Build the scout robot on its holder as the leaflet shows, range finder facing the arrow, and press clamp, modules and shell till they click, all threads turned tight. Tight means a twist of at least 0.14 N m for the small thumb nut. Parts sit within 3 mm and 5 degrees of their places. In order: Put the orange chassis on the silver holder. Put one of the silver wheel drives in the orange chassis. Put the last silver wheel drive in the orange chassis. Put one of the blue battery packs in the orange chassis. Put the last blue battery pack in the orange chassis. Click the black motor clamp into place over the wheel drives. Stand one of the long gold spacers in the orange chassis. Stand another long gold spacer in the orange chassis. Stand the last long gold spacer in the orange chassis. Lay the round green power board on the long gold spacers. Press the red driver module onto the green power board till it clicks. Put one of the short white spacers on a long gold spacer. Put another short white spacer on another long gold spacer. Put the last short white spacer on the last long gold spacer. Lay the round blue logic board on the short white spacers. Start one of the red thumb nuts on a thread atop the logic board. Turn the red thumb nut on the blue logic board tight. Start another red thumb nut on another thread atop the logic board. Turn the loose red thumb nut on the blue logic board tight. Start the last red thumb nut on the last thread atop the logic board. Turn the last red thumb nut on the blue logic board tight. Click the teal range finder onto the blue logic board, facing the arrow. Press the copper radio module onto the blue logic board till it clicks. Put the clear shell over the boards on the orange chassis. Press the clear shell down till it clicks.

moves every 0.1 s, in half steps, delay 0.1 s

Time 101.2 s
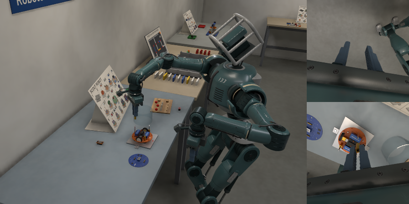C528 R483702588501600500456500590009e523643651 L552698498500600500544500590037e622649472

R499538502
hold
hold
hold
R500502500
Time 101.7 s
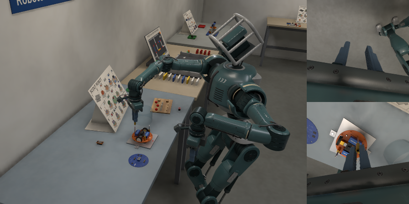C528 R483708588501600500456500590009e523645651 L552698498500600500544500590037e622649472

R500506500
R502510501e499496497
R502512501
R501514498
R501516498
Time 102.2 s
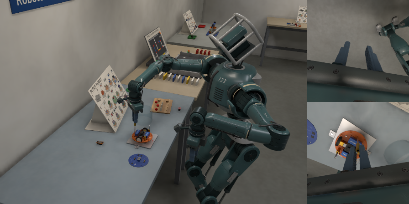C528 R483711588501600500456500590009e523645651 L552698498500600500544500590037e622649472

hold
R500502500
hold
hold
R500520500
R500540500
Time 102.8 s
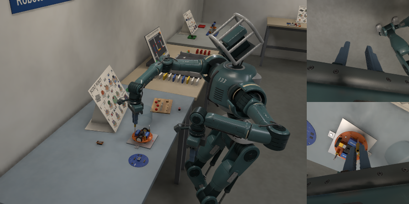C528 R483713588501600500456500590009e523647650 L552698498500600500544500590037e622649472

R500554500
R500552500
R502544501
R502530501
R502516501
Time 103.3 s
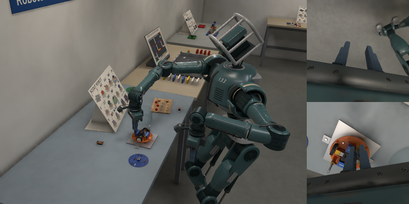C528 R483725588501600500456501590009e522653649 L552698498500600500544500590037e622649472

hold
hold
R502504501501498498510
R502504501501498498507
R500504500500500500500
hold
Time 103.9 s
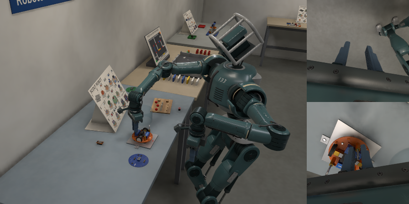C528 R483726588502600500456501590016e523654649 L552698498500600500544500590037e622649472

R500498500
hold
hold
hold
R500482500
R500464500
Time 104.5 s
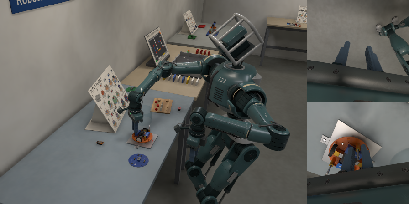C528 R483725588501600500456500590016e522653649 L552698498500600500544500590037e622649472

R498452499
R500452500
R500446500
R500444500
R500446500
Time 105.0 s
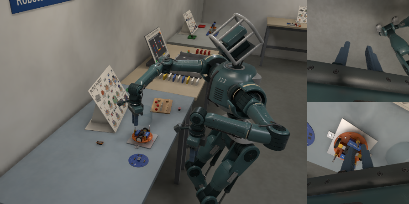C528 R483711588501600500456501590016e523646651 L552698498500600500544500590037e622649472

R500456500
R500474500
hold
hold
hold
hold
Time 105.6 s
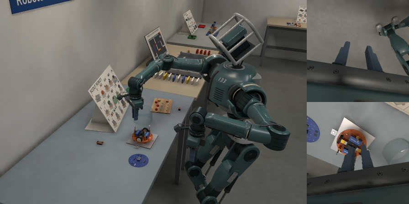C528 R483705588501600500456500590016e523643651 L552698498500600500544500590037e622649472

hold
R501500498
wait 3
B501497500
B505491500
B510483500
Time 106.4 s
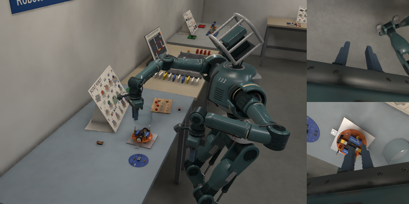C528 R482705589501600500456500590016e522643652 L551698499500600500544500590037e621649473

B514476499
B514474499
B512478500
B508486500
R502500497
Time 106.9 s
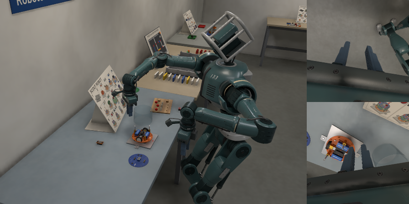C528 R474705599501600500456501590016e514643662 L542698509500600500545500590037e613649483

hold
hold
hold
hold
R498504525500504500516
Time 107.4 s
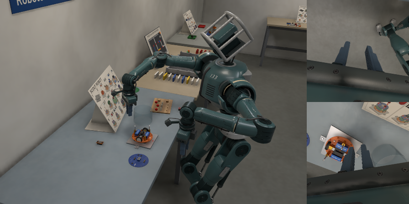C528 R474705599501600500456500590016e514643662 L542698509500600500545500590037e613649483

R498506552500508500500
R495508582500512500500
R494512598500514500500
R495514608500516500500
R495512610500518500500
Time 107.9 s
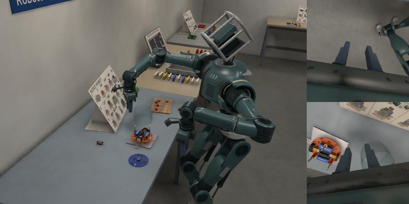C528 R473708620500600500466500594032e514642682 L542698509500600500545500590037e613649483

R495512608500518500500
R495512608501516498500
R493514609501516498500
R493512609500516500500
R495514608500516500500e530500569
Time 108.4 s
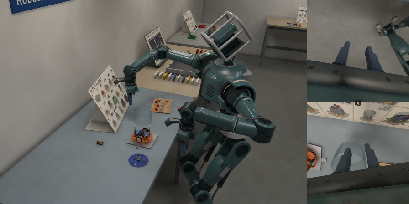C528 R471711648500600499481501598032e520643705 L542698509500600500545500590037e613649483

R496512609500516500500
R495512610501518498500
R495512610501518498500
R493514609500516500500
R495514608502516501500
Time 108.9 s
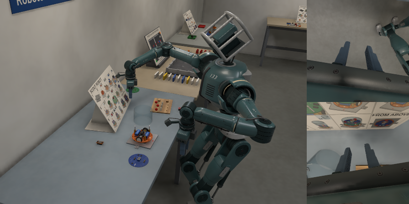C528 R469714677501600499496501600032e529645721 L542698509500600500545500590037e613649483

R495514608502516501500
R495514610500516500500
R495512610500516500500
R495512608501518498500e523506523
R493512609503518499500e519504518
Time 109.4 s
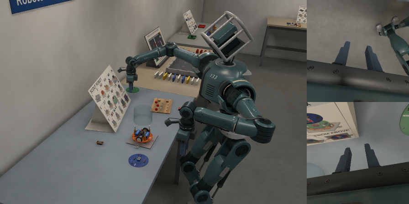C528 R468718706501600499512501599032e538648730 L542698509500600500545500590037e613649483

R493512609502516501500e514504515
R495512610502516501500e515508513
R495512608502516501500
R496512606500516500500
R495512600500516500500
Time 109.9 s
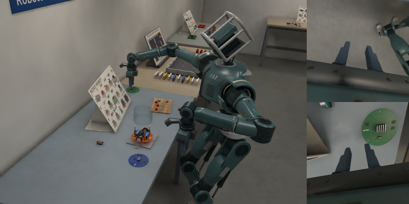C528 R466721734500600499526500597032e540651732 L542698509500600500545500590037e613649483

R495508582502512501500
R497506561502510501500
R499502530
hold
hold
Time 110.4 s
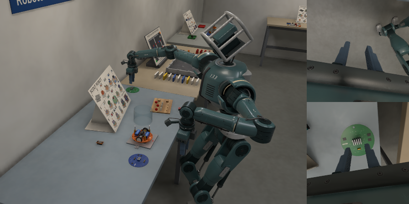C528 R466722747500600499533501594032e538653731 L542698509500600500545500590037e613649483

hold
hold
R498522499
R499542497
R501552496500498500500
R499548497
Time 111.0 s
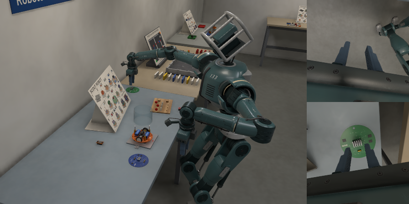C528 R466728747500600500533500594032e537656730 L542698509500600500545500590037e613649483

R499542497
R500532500
R500518500
R500506500
hold
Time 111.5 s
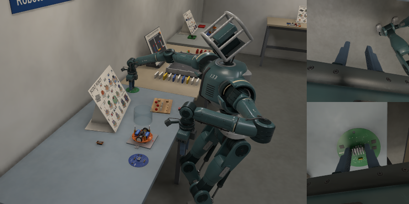C528 R466736747500600500533500595032e535660728 L542698509500600500545500590037e613649483

hold
R500500500500500500468
hold
hold
hold
hold
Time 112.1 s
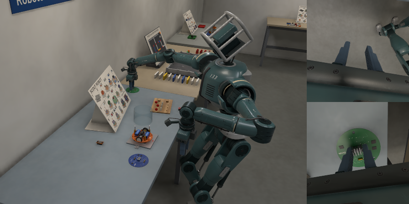C528 R466736747500600500533500595023e535660728 L542698509500600500545500590037e613649483

hold
R500492500
R500478500
R500466500
R500464500
R502472501
hold
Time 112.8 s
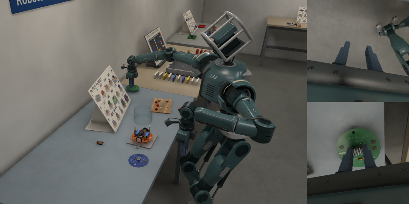C528 R466730747500600500532500595023e537656730 L542698509500600500545500590037e613649483

hold
R498500499
hold
B500502499
B499506495
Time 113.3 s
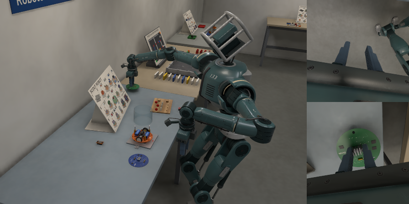C528 R466729747500600500532500595023e537656730 L542698509500600500545500590037e613649483

B499512490
B498518484
B498524479
B498528475
B498532473
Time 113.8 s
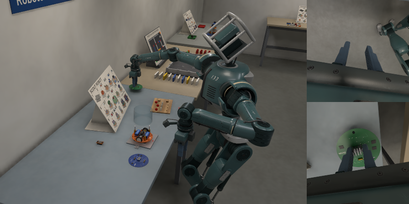C528 R475729746500600500537501593023e547656725 L539698505500600500549500587037e607649473

B497535470
B497536469
B498536468
B498536469
B498534470
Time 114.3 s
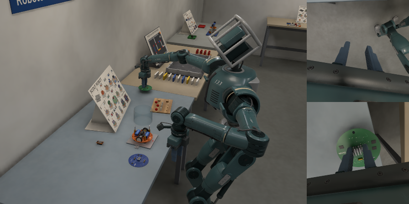C528 R494729742500600500547500588023e563656713 L531698496500600500559500581037e595649457

B497531473
B498526477
B498521481
B499516486
B499510491
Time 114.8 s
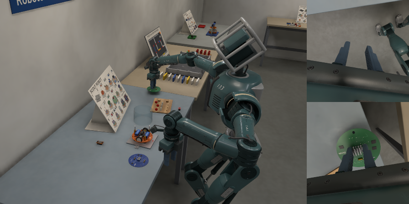C528 R509729738500600500555500584023e574656704 L524698489500600500565500576037e585649446

hold
hold
hold
hold
hold
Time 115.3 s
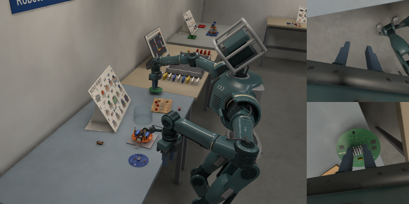C528 R510729738500600500556500583023e575656703 L523698489500600500566500575037e584649445

R498482484
R496466466500498500500
R492464437500496500500
R489474410
R484478395500496500500
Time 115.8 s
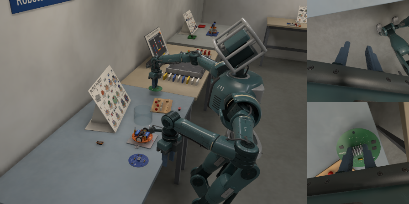C528 R509723728499600500554500584023e580652706 L523698489500600500566500575037e584649445

R485478391498494499500
R487478392498494499500
R487478392
R485478393499496502500e484480492
R485478393500494500500e473482486
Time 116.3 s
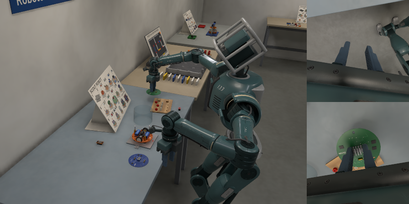C528 R506717700500600501551500586023e579648705 L523698489500600500566500575037e584649445

R485478391498494499500e466484482
R485478393498494499500
R485476393
R487476392500494500500
R487478392500494500500
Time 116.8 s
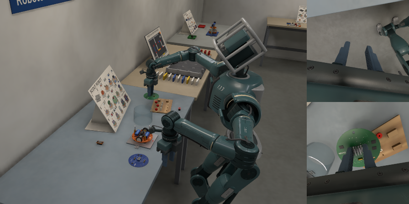C528 R502711672500600500547500588023e570644700 L523698489500600500566500575037e584649445

R485478393500494500500
R485478393e450480456
R485478393497496501500e449478451
R485476393499494502500
R487478392500494500500
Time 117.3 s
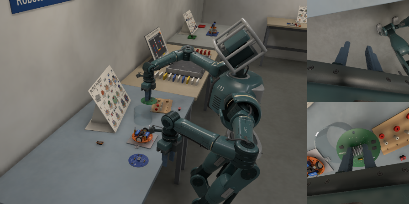C528 R498706644500600500542500591023e556640688 L523698489500600500566500575037e584649445

R485478393500494500500
R485478393
R485476393500494500500
R485478393500494500500
R487478392500494500500
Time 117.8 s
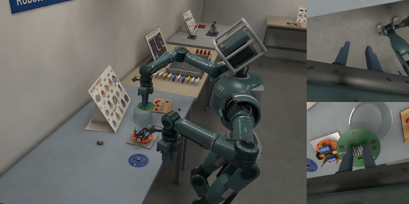C528 R495700616500600501538499593023e544637669 L523698489500600500566500575037e584649445

R487478394499496502500
R487482394499496502500
R487492402500494500500
R490518426
R494542452
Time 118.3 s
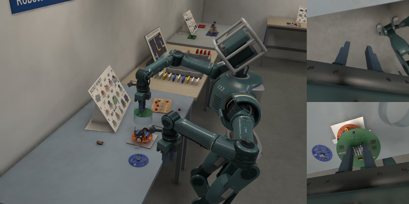C528 R491696589501600501533499594023e536637647 L523698489500600500566500575037e584649445

R497556479
R499556494e496520495
R499552502
R500544500
R500528500
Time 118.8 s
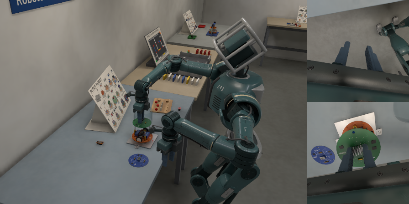C528 R491710585500600501533499594023e535643644 L523698489500600500566500575037e584649445

hold
hold
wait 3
R499498502
hold
R500498500
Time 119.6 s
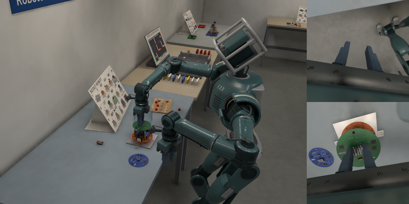C528 R491712585500600501533499594023e535644644 L523698489500600500566500575037e584649445

hold
hold
R506506499500498500500
R508512498
R507512500
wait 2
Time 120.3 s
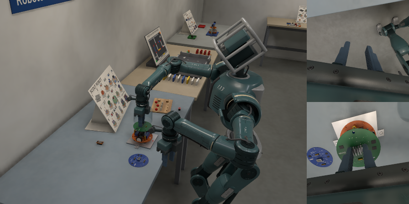C528 R492713585500600501533499595023e535645644 L523698489500600500566500575037e584649445

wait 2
R500504500
R500508500
R500512500
R500512500
R500512500
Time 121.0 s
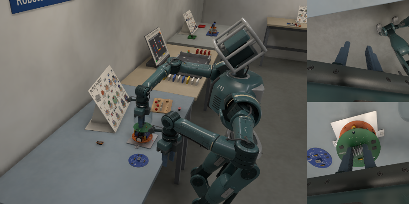C528 R492715585500600501533499594023e535646644 L523698489500600500566500575037e584649445

R500506500
R500502500
hold
hold
R500516500
R500530500
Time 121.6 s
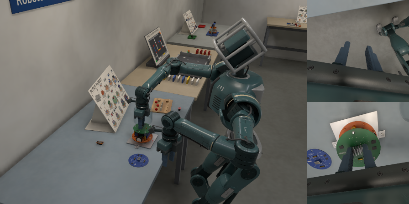C528 R492717585500600501533499595023e535647644 L523698489500600500566500575037e584649445

R500532500
R500522500
R500512500
hold
hold
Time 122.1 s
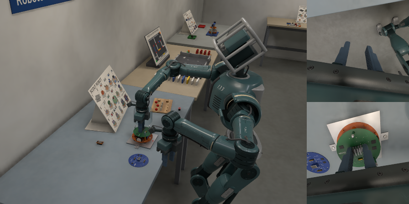C528 R492722585500600501533499595023e534650644 L523698489500600500566500575037e584649445

R500502500500500500510
R500502500500500500506
hold
hold
hold
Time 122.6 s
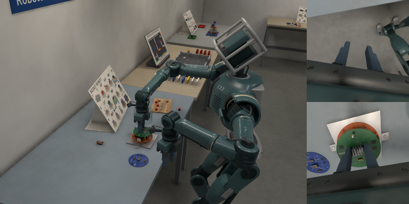C528 R492723585500600500533499595029e534650644 L523698489500600500566500575037e584649445

hold
R500480500
R502458501
R505444506
R513442516500498500500
R528456541500496500500
